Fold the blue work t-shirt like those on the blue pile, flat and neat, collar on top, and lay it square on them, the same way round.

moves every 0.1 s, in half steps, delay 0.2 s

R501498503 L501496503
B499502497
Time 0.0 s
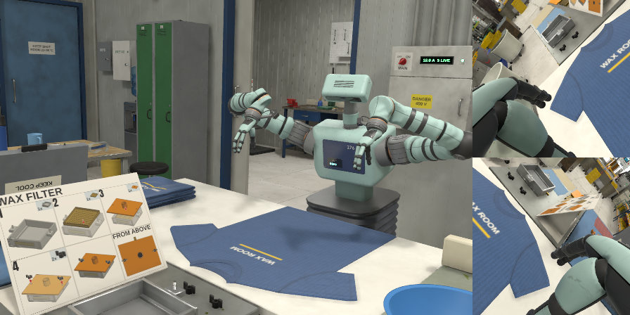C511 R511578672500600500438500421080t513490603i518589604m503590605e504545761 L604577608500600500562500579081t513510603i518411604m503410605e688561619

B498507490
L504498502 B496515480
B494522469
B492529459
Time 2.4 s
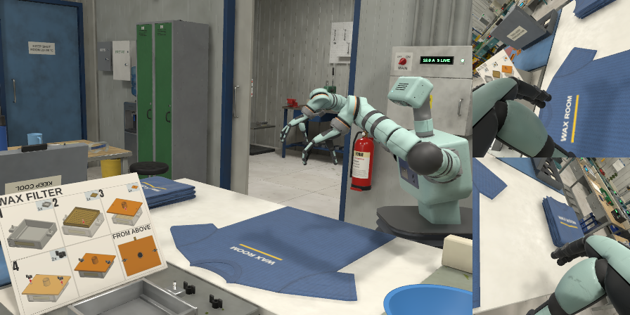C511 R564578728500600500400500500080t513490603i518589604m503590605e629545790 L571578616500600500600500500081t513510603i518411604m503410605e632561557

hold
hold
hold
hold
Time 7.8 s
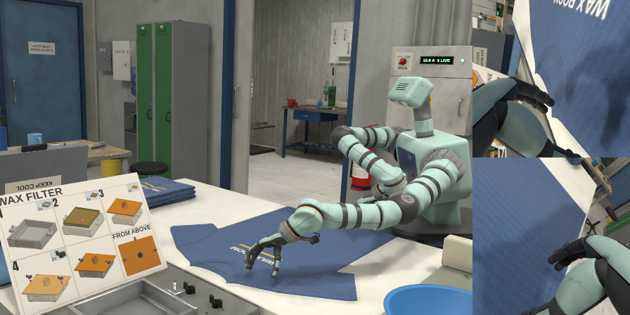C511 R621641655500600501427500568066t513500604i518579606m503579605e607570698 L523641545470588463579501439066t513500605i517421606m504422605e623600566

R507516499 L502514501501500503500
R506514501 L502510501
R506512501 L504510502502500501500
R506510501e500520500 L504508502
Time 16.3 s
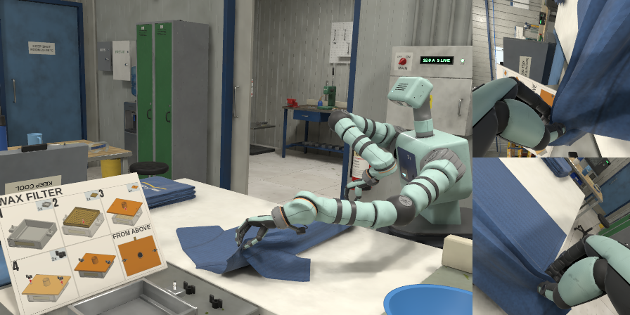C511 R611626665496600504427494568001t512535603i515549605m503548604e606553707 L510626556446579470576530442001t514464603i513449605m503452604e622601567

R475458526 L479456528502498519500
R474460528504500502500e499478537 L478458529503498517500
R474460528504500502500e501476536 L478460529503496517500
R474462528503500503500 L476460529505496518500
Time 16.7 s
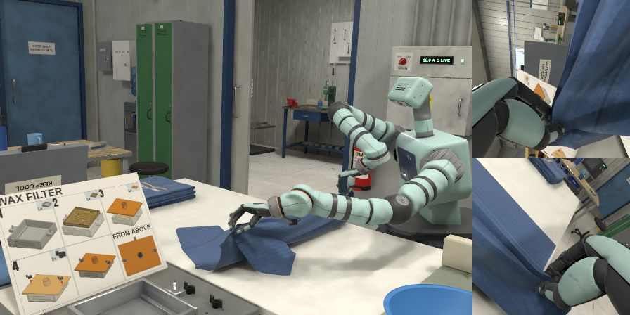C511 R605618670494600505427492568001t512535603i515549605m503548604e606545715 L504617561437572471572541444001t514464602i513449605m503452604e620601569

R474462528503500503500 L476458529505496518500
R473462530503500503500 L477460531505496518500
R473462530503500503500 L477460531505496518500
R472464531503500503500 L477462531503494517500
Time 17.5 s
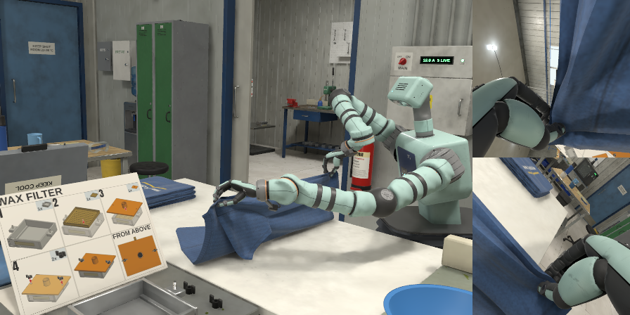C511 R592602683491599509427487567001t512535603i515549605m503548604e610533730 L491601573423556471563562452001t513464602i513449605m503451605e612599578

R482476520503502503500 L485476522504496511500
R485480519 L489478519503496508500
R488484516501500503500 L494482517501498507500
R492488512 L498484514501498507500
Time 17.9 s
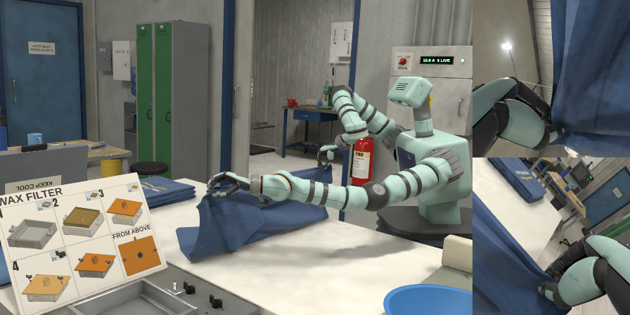C511 R587597687489599511428484567001t512535603i515549605m503548604e612529734 L486596578419550471558568456001t513464602i513449605m503451605e608596584

R497492507 L500486509
R500494504
hold
hold
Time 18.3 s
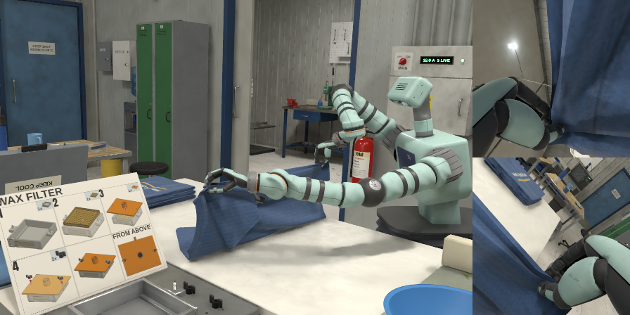C511 R585595689488599511428483567001t512535603i515549605m503548604e613528737 L483594579417548470556571457001t513464602i513449605m503451605e606594587

hold
hold
hold
hold
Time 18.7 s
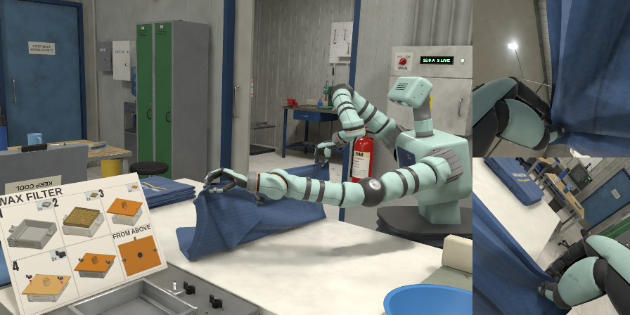C511 R585595689488599511428483567001t512535603i515549605m503548604e613528737 L483594579417548470556571457001t513464602i513449605m503451605e606594587

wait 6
Re493510501
Re484524506
Re477534511
Re475538511
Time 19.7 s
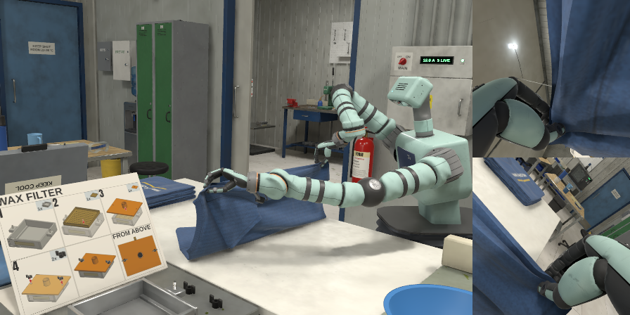C511 R585595689488599512428483567001t512535603i515549605m503548604e613529737 L484594579417548470556571457001t513464602i513449605m503451605e606594587

R504500502 L509496504
R507504499 L512500503498500499500
R511504496e491514496 L514502498499502497500
R511506496 L517506497499502497500
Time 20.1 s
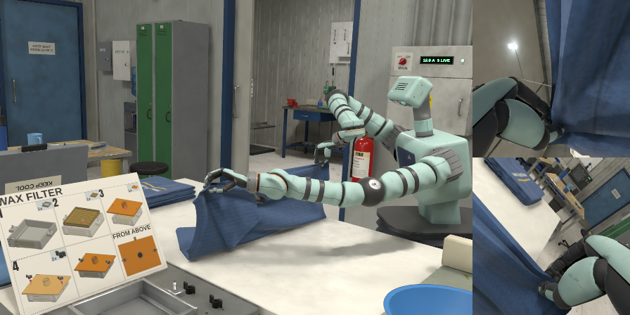C511 R585596689488599511428483567001t512535603i515549605m503548604e609535739 L484594579417548470556570457001t513464602i513449605m503451605e606594587

R511510496 L517508497498500495500
R514512493 L518510495498500495500
R517514492498500499500 L520512494498502495500
R518518490 L523516493497502492500
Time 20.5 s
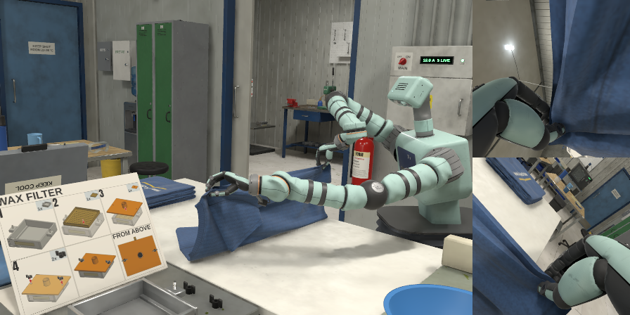C511 R587598688488599512428483567001t512535603i515549605m503548604e608537737 L485596578418550470558568455001t513464602i513449605m503451605e607595585

R519520487499500497500 L524518491497502492500
R520520485 L525520489497502492500
R520522485498500499500 L526522488498502490500
R522524486496500498500 L524522487496504489500
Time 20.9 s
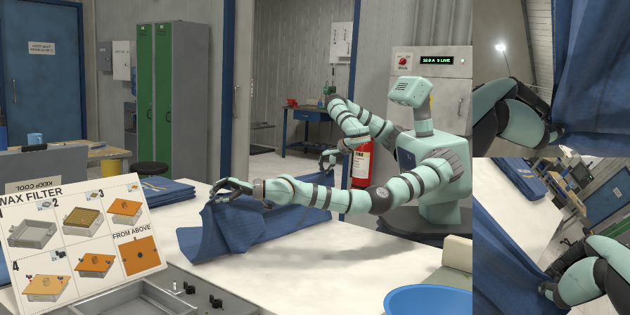C511 R590602685489599511428484567001t512535603i515549605m503548604e606539734 L489601575421554471561564453001t513464602i513449605m503451605e610598581

R522524486 L524522487496504489500
R522524486 L526522488496502489500
R522524486498500499500 L526524486496502489500
R522524486 L525524485498504490500
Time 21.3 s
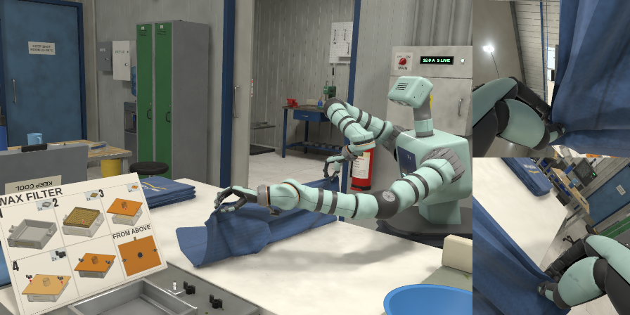C511 R594608681490599509427486567001t512535603i515549605m503548604e605543729 L493607572425559471564558450001t513464602i513449605m503451605e614600577

R522524486499500497500 L525522485498502490500
R520524485497500497500 L524522487496502489500
R520524485 L524522487497502488500
R520524485498500499500 L522522486499502488500
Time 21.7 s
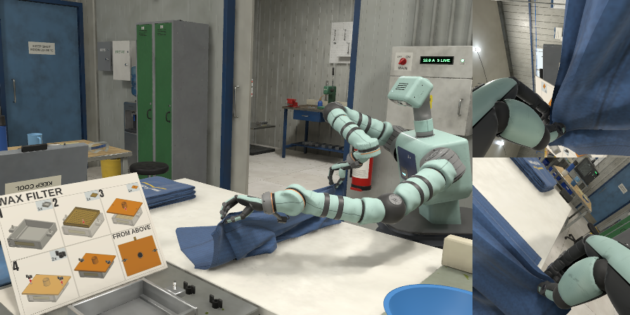C511 R599614677491599509427487567001t512535603i515549605m503548604e603548724 L498614568429564471568552448001t514464602i513449605m503451604e617602573

R520526485498500499500e492532483 L523524484499502488500
R522526486498500499500 L523524484496502489500
R522524486498500499500 L523522484496502489500
R519524487497500497500 L523522484497502488500
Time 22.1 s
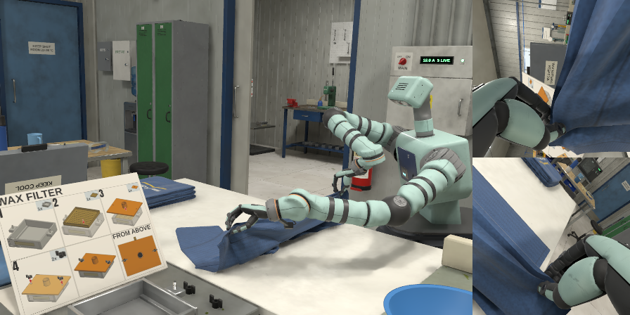C511 R603620673492599507427489568001t512535603i515549605m503548604e602553719 L503620564434570471571545445001t514464603i513449605m503452604e620603570

R520524485 L523522484497502488500
R520524485 L523520484497502488500
R520524485498500499500 L523520484498502490500
R523524484 L524520482498502490500
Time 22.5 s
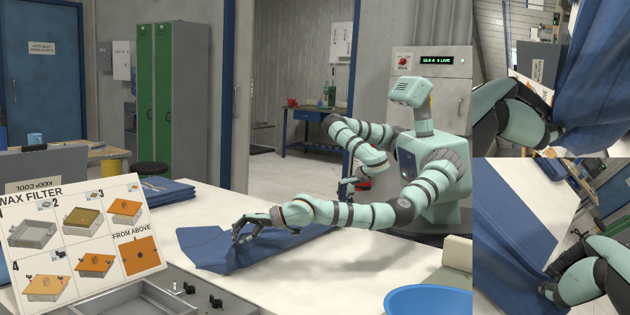C511 R607626670494600506427491568001t512535603i515549605m503548604e602559714 L507626560440574470574537443001t514464603i513449605m503452604e622603568

R523522484496500498500 L524520482497502488500
R521522483 L524520482497500488500
R521522483498500499500 L524520482499500488500
R523522484499500497500 L524520482499500488500
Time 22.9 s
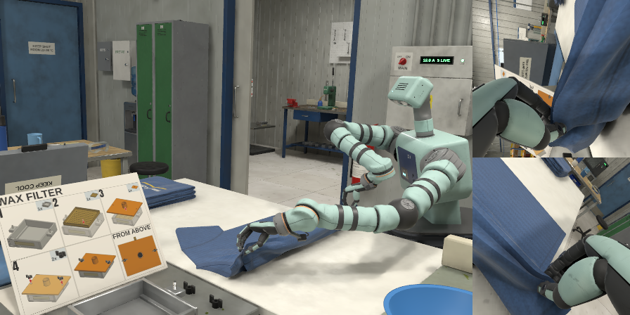C511 R611632666495600505427493568001t512535603i515549605m503548604e603564709 L512632555446579470575529441001t514464603i513449605m503452604e624603566

R523522484e504534482 L524520482497502488500
R524520482496500498500e507534481 L526518481497502488500
R524520482 L526516481499500488500
R524518482498500499500 L526514481498500490500
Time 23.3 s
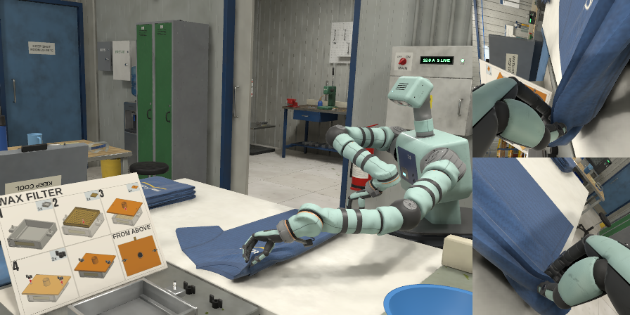C511 R616638661496600504427494568001t512535603i515549605m503548604e604570704 L516638551453583469577521440001t515465603i513449605m503452604e625604565

R523516484497500497500 L525512483500500491500
R520512485 L524510482499500493500
R519510487 L521508483498500495500
R518508489498500499500 L519506487500500496500
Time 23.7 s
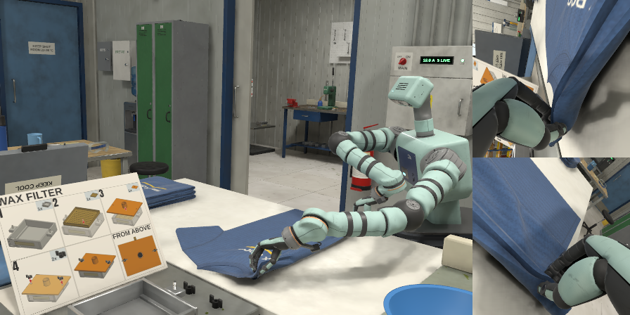C511 R621643657498600503427497568001t512535603i515549605m503548604e606575700 L522642546459586469578515440001t515465603i513450605m503453604e627603564

R516506490496500498500 L518504490500500496500
R513504491e502520496 L515502491
R510504492498500499500e502522496 L512500492499500497500
R509502495e501516498 L511500494
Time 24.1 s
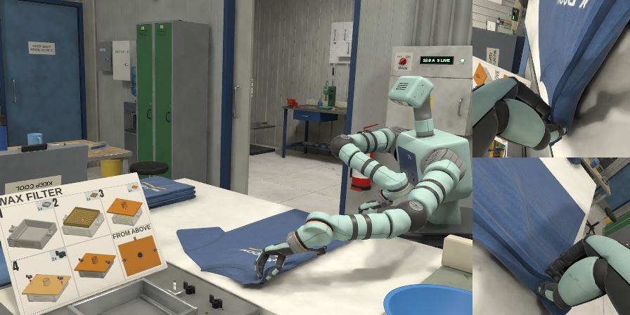C511 R624645654499600501427498568001t512535603i515549605m503548604e608578696 L525645542463587469578512439001t515465603i513450605m503453604e628604562

R507500499
hold
L504494502
hold
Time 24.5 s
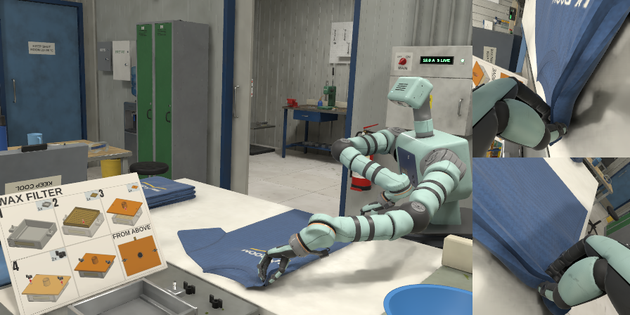C511 R626646652499600500427499568001t512535603i515549605m503548604e608581695 L527646541464588468579511439001t515465603i513450605m503453604e629604561

hold
L504494502
R501496503t503519491i502485493m500494497 L506494501t501481491i503516494m500505498
R501494503t502505498i502494498m500499500e500490500 L507494499t499494497i503509497m500499500
Rt501495501i502500500m500502501e501486498 L507492499t498505501i503502500m500496501
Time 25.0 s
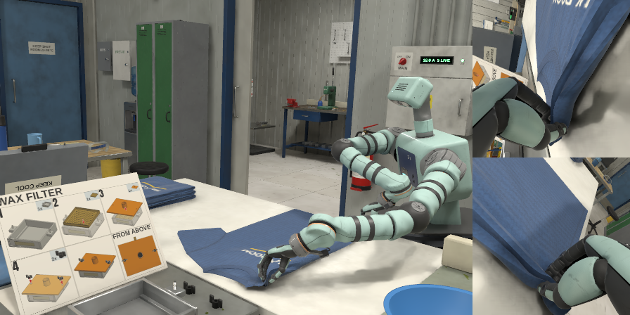C511 R626646652499600500427499568001t512535603i515549605m503548604e608581695 L527646541464588468579511439001t515465603i513450605m503453604e630604561

R502496501t500487502i501508501m500508501 L507492499t497513501i502493500m500490501
R502496501t500491501i501504500m500504500 Lt497509501i502497500m500495501
R502494501t500489501i501507500m500507500e501490498 L504494500t498511501i502492500m500493501
Rt500497500i500501500m500501500e501486498 L507492499t499504500i501498500m500498500
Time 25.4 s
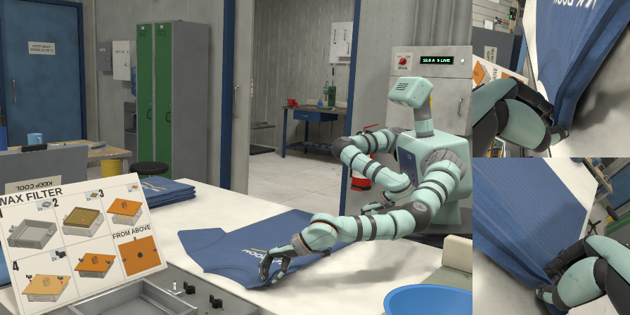C511 R626646652499600500427499568013t513527604i517553606m503553605e609579695 L528645540464588468579511439014t514473604i517447605m503446605e630604561

R503494503t500494500i500506500m500506500 L507492499t500507500i500493500m500493500
Rt500499500i500502500m500502500e500490500 L506494501t500501500i500499500m500498500
Rt500494500i500507500m500507500 L506494501t500506500i500494500m500494500
R502494501t500498500i500502500m500502500e501490498 L507492499t500502500i500498500m500498500
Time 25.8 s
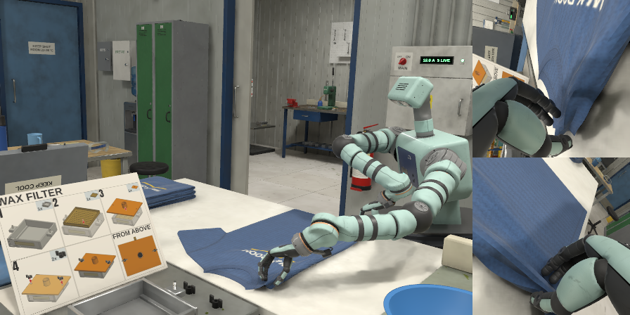C511 R626645652499600500427499568023t513521604i518557605m503557605e609577695 L529645539464588468579511439025t512480604i518442605m503442605e631604560

Rt500493500i500506500m500506500e501492498 L507494499t500507500i500493500m500493500
R501494503t500493500i500507500m500507500 L506492501501500498500t500506500i500494500m500494500
R498486504i500506500 L505484503
R496476505 L506474505501498498500
